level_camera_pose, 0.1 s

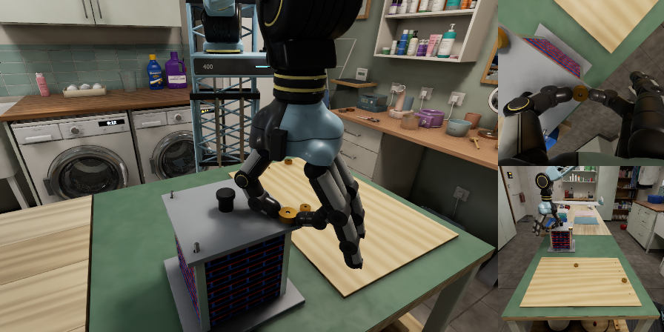R 60 239 314, 1 100 1, 88 0 -47, 24, tips 0 -26 157, 30 94 177, 0 21 160, -30 98 176. Base. Camera 413, 0 44 90, 100 -1 0
R515560328501600501588500453024t500500500i500500500m500500500r500500500 B500500500

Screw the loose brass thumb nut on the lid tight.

R515556329501600501588500453025t500499499m500501499
